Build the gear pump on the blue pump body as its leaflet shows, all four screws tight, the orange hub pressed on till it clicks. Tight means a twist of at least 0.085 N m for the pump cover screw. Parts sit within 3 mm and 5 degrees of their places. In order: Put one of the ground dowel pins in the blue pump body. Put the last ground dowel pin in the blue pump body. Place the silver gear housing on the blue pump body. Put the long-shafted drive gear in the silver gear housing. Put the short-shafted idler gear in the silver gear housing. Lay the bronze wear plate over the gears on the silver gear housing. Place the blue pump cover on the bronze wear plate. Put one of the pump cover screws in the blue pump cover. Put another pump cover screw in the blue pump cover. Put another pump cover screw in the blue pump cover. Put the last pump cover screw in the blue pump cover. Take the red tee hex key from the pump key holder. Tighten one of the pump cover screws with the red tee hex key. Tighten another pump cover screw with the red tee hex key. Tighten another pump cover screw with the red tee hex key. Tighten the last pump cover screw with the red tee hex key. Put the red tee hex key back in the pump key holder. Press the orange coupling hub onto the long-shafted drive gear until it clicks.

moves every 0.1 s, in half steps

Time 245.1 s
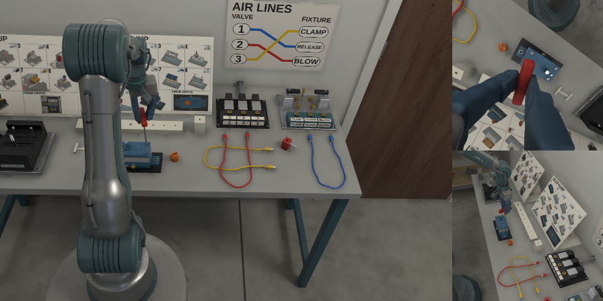C547 R444722486500600499402499482017e447606406

R501498507503610499500
R504498506503612499500
R506498505503612499500
R506498505503612499500
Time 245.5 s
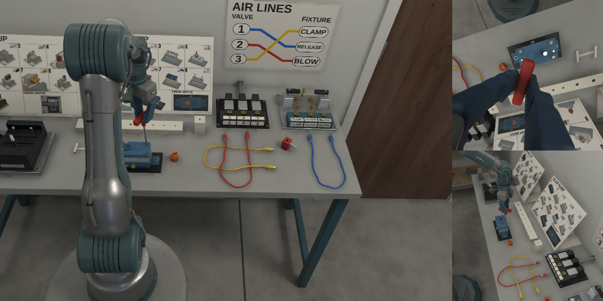C547 R445722488500600500420500560017e448607407

R507498504503610499500
R508498502501610498500
R509498500501612498500
R510498498501612498500
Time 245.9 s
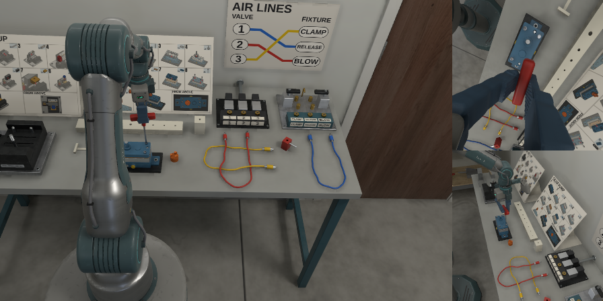C547 R446722489500600500490500600017e448607408

R511498496501610498500
R509498496501610498500
R508498493501608498500
R505498494501588498500
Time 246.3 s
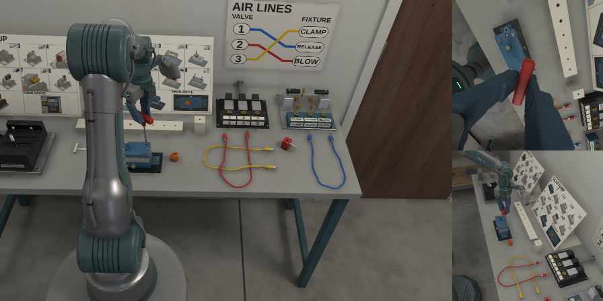C547 R448722488500600500566500575017e449607407

R504498496500564500500
R504498497500536500500
hold
hold
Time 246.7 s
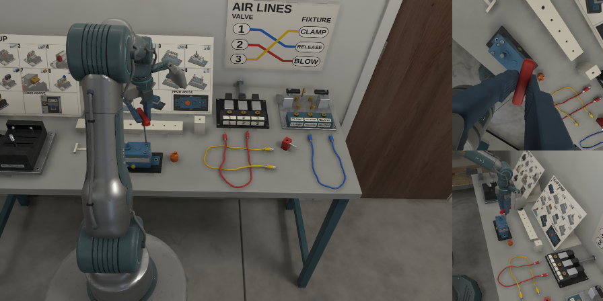C547 R448722488500600500585500553017e449607407

hold
R501490498501494498500
R501482498501488498500
R501468498500490500500
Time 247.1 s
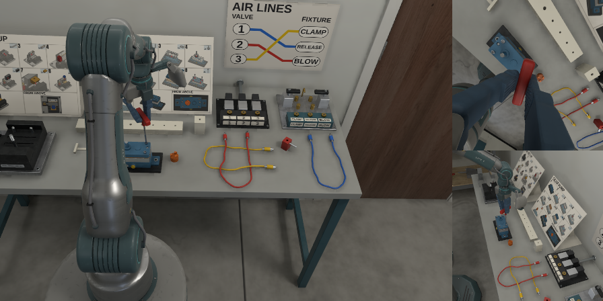C547 R448721488501600500583500556017e449607407

R505460498502492501500
R515470510500472500500
R529484523500450500500
R538494535500432500500
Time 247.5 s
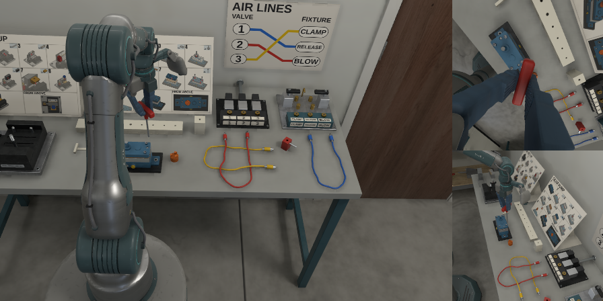C547 R451715490500600500569500572017e450606406

R544498538500424500500
R544498538500420500500
R544496538502420501500
R546496539502420501500
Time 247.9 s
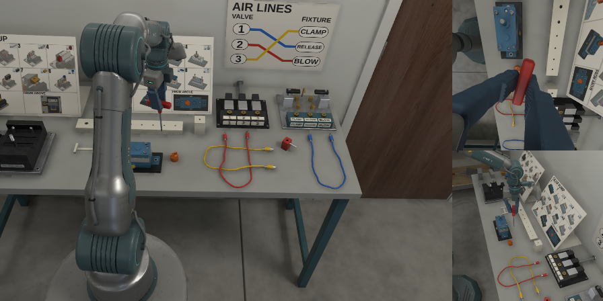C547 R460715499500600500518500598017e453610413

R546498539500420500500
R543498539500418500500
R543498539502418501500
R544498538502420501500
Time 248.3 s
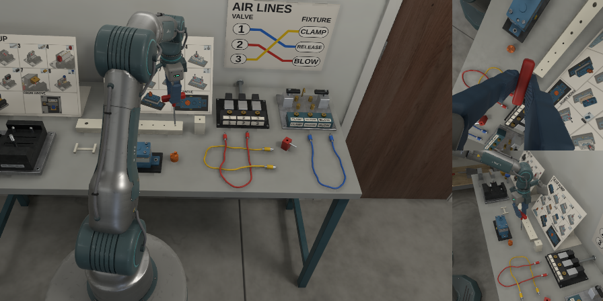C547 R470715508500600500459500591017e458616420

R546498539502420501500
R545498540502420501500
R544498538500420500500
R544500538501422498500
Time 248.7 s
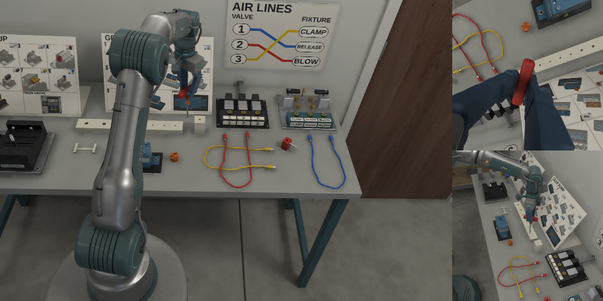C547 R480715517499600500415499552017e462622427

R540506536501424498500
R536520531500432500500
R531534527502444501500
R519540516502464501500
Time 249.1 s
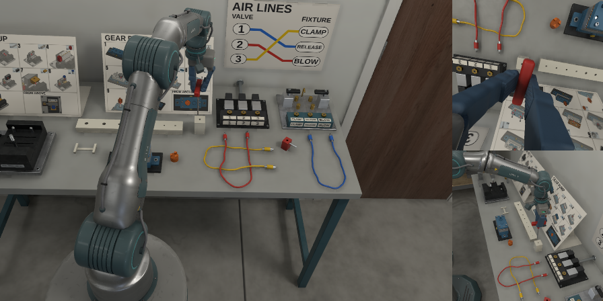C547 R488720524499600500400499504017e467630434

R509534504501484498500
R503518499501496498500
R499504497
hold
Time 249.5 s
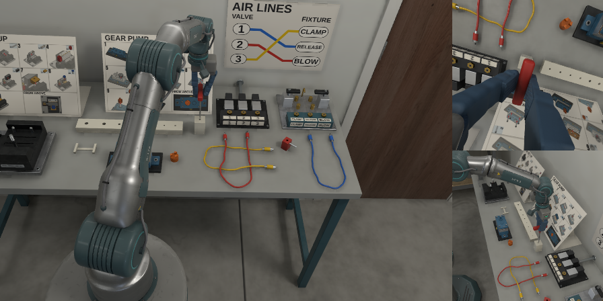C547 R489725525500600500400500497017e467632436

hold
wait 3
R498496499
hold
R499496497
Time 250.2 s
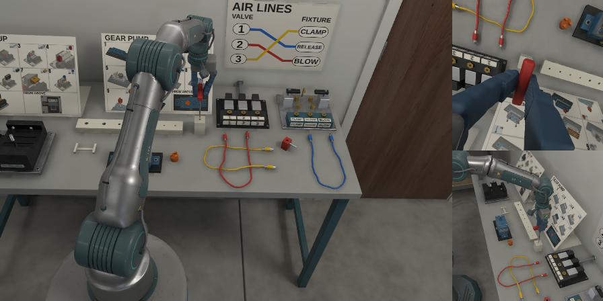C547 R489725525500600500400500497017e467632436

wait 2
R499500497
R500504496
R500508496
R500508496
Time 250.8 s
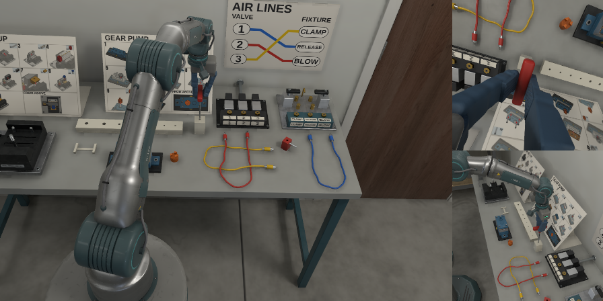C547 R489726525500600500400500497017e467632436

R499508497
R499508497
R501506498
R501502498
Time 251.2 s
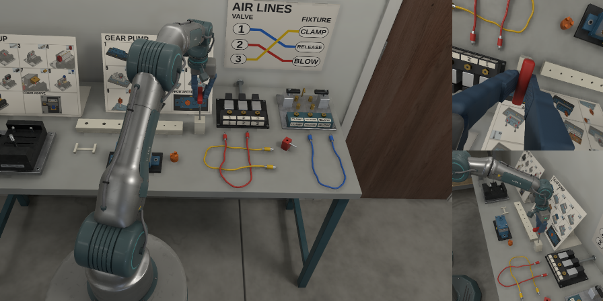C547 R489728525500600500400500497017e468633437

hold
hold
R498508499
R498518499
R498526499
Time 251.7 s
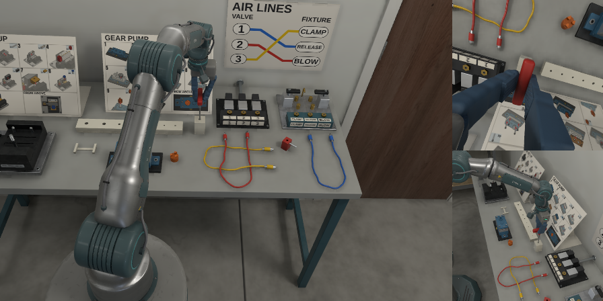C547 R489729525500600500400500497017e468634437

R501528498
R501528498
R501526498
R498526499
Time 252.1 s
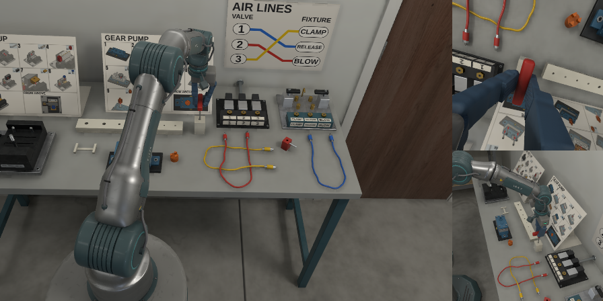C547 R489737525500600500400500497017e468636439

R498522499
R498512499
hold
R501496498
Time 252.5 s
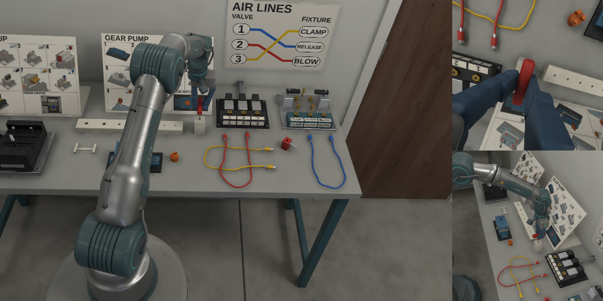C547 R489740525500600500400500497017e468637440

R501496498
R501496498502500501514
R498496499502500501511
hold
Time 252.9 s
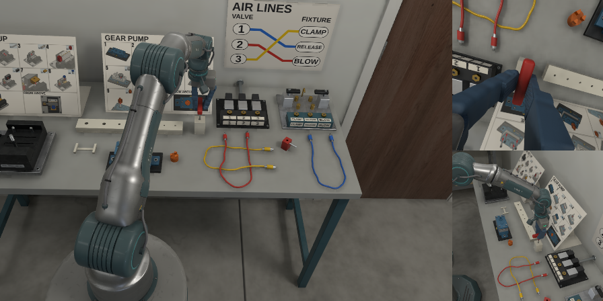C547 R489740525499600500400499497020e468637440

hold
hold
hold
hold
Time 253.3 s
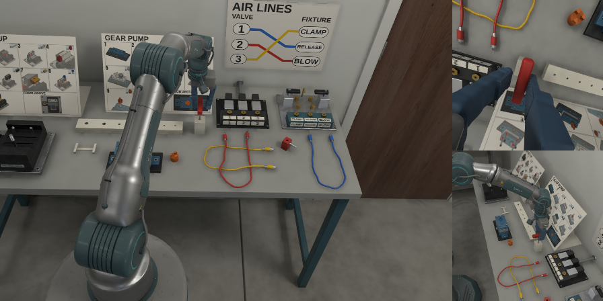C547 R488740525499600500400499497028e468637440

hold
R499490497
R497480496
R497468496
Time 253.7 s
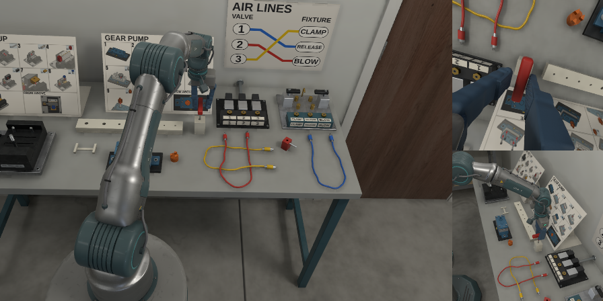C547 R488738525499600500400499497028e468636439

R499462497
R501458498
R498458495500498500512
R486468470500488500500
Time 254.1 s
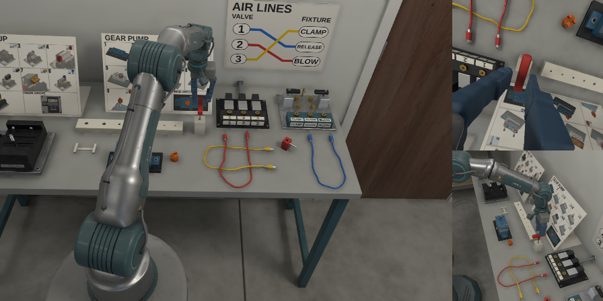C547 R488730525499600500400499497028e468633437

R469482442500476500500
R459490421500468500500
R454496414500464500500
R453506411498464499500
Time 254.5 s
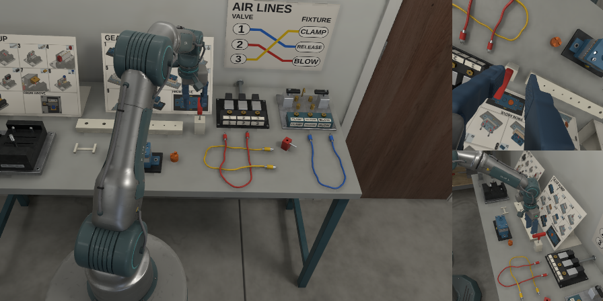C547 R480728510500600501403500475040e463621426

R454514412498464499500
R456530418498466499500
R458544423499468502500
R466562434499474502500
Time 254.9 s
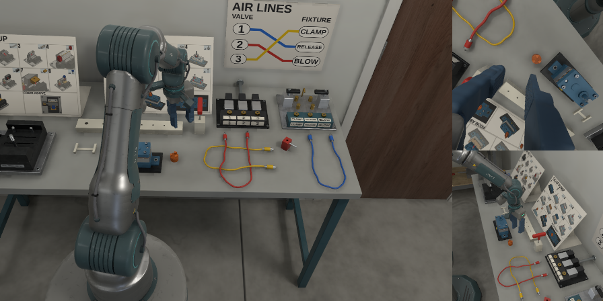C547 R471735493500600501413501452040e458614417

R474572449499480502500
R482582464498486499500
R489582477498492499500
R494566486500496500500
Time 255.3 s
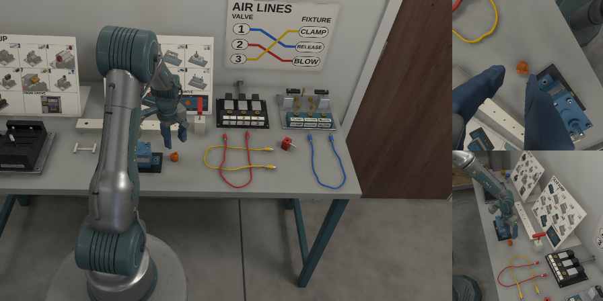C547 R467750486501600500418500442040e457617422

R499546493
R500522496
hold
hold
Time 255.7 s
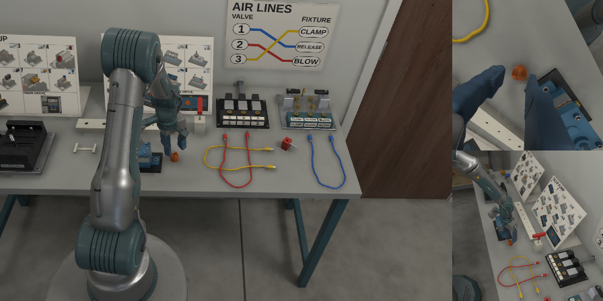C547 R466759485500600500419500441040e458620425

R499510497500502500500
R499524497
R501536498500502500500
R503536499
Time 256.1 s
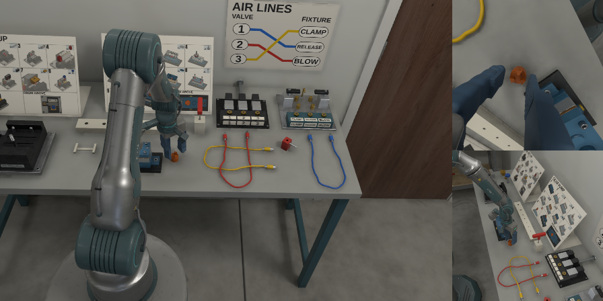C547 R466764485500600500418500442040e458622428

R503530499
R504518502
R503508499
hold
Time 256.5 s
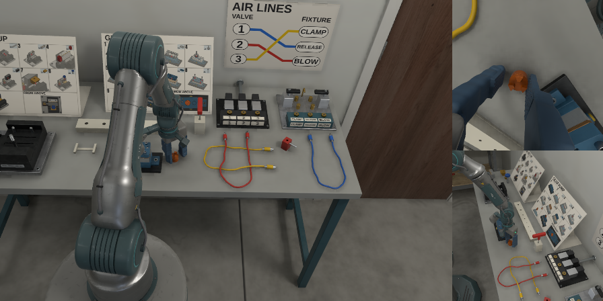C547 R467769485500600500418500442040e459626431

hold
R501498498500500500460
hold
hold
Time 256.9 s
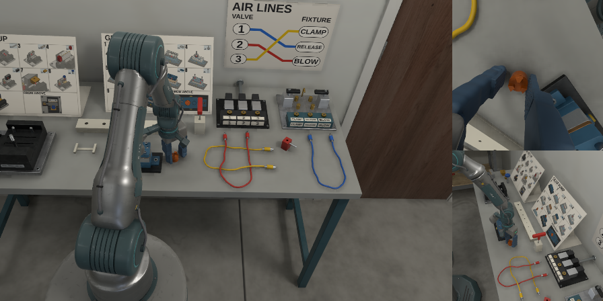C547 R467769485500600500418500442030e459626432

R499496497
hold
hold
hold
R501490498
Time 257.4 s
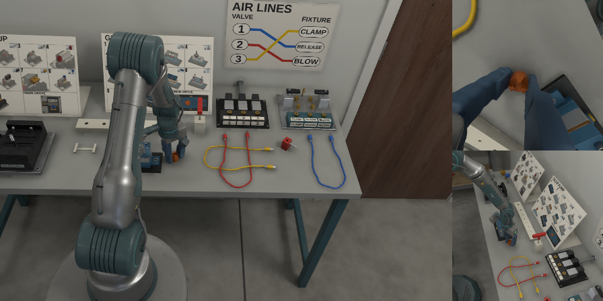C547 R467769485500600500418500442029e459626431

R501478498
R497450496502498501500
R493424496500494500500
R480406495500486500500
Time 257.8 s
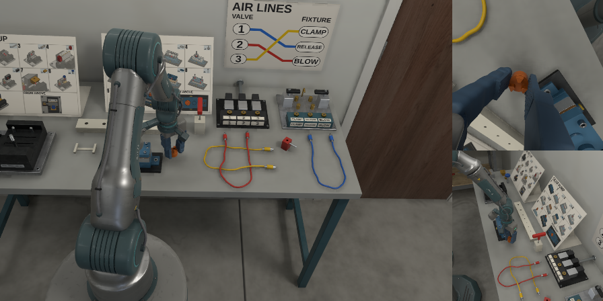C547 R466759485500600500419500441029e458620426

R466402492500476500500
R446412487499462502500
R430424483497450501500
R414444479498440499500
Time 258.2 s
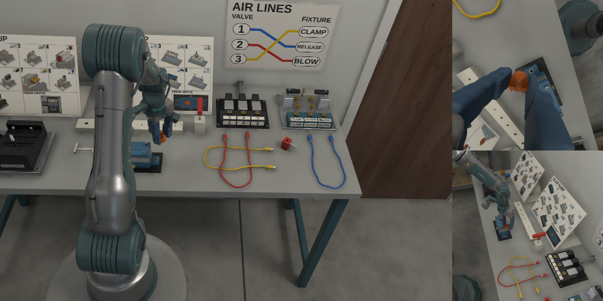C547 R455741482500600500438500422029e452611413

R404460477500432500500
R403480476499430502500
R409494477499434502500
R437512484499452502500
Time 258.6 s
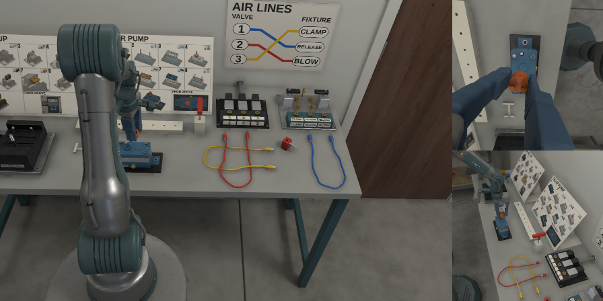C547 R435736478501600500483500401029e443607408

R467522490499476502500
R491518496499492502500
R499506497
hold
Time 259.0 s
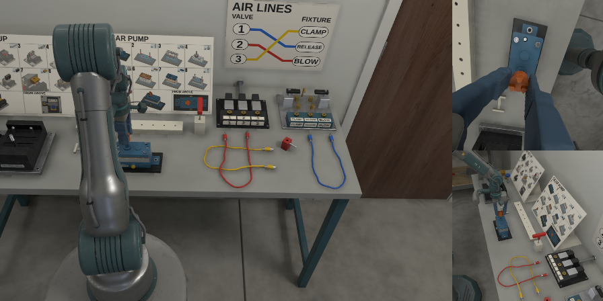C547 R431739477500600500494500400029e441609410

hold
hold
R501502498499502502500
R499506497
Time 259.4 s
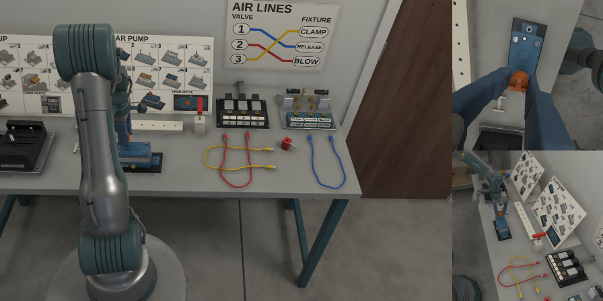C547 R431740477499600499493499400029e441609410

R502508496499502502500
R502508496
R502508496
R501508498
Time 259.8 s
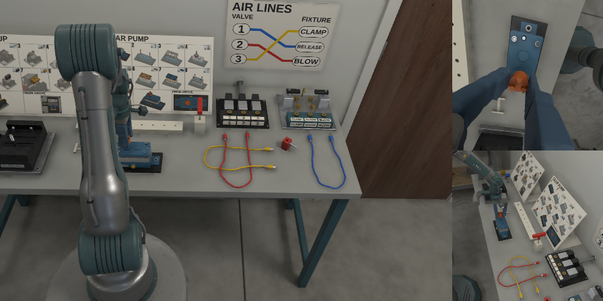C547 R431742477499600499493499400029e441610411

R501508498
R501510498
R502510496
R502508496
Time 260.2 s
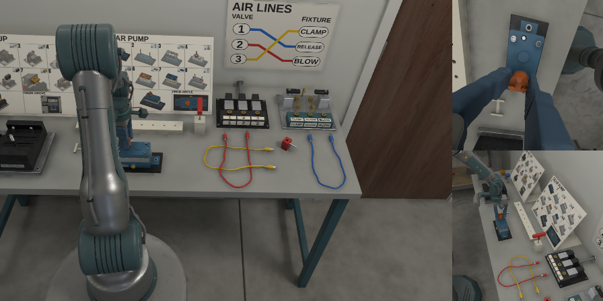C547 R431745477499600499493499400029e441611413

R501508498
R499506497
R500504496
hold
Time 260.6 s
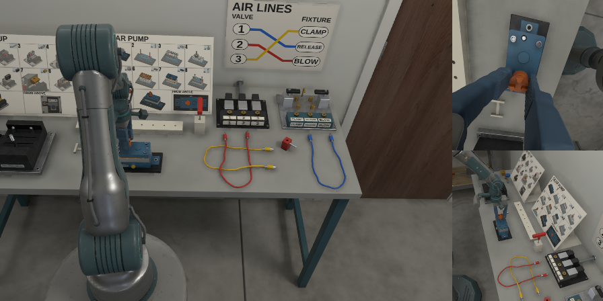C547 R431746477499600500492500400029e441611414

hold
R500500496
R500498496
R500496496
R500494496
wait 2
R500494496499500502514
R500496496499500502509
hold
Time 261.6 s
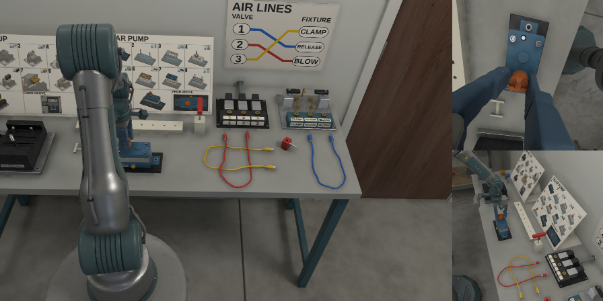C547 R430746477499600499492499400038e441611414

hold
hold
hold
hold
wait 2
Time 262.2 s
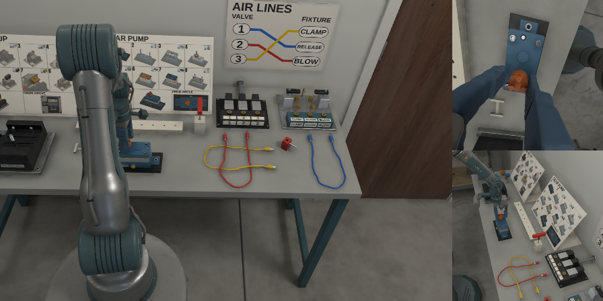C547 R430746477499600499492499400038e441611414

R502480496
R502456496
R502424496
R502404496
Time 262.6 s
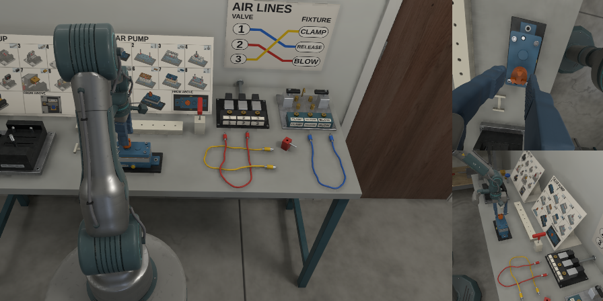C547 R431737477499600499492499400038e442608408

R502392496
R501396498
R501416498
R501444498
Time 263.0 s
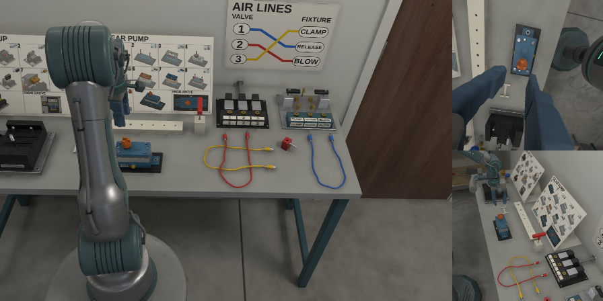C547 R431716476498600499492499400038e444602397

R501472498
hold
hold
hold
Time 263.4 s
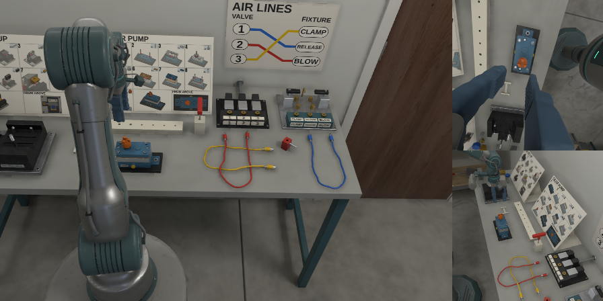C547 R430713477499600499492499400038e444602395

hold
hold
R502498496
hold
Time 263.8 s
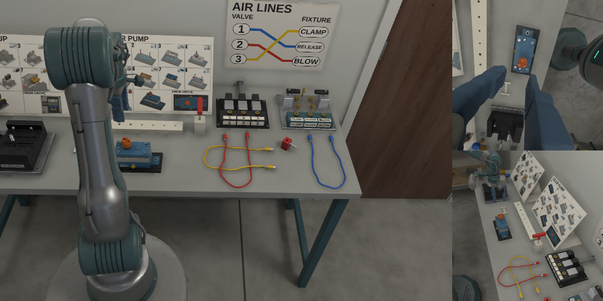C547 R430713477499600499492499400038e444602395

hold
hold
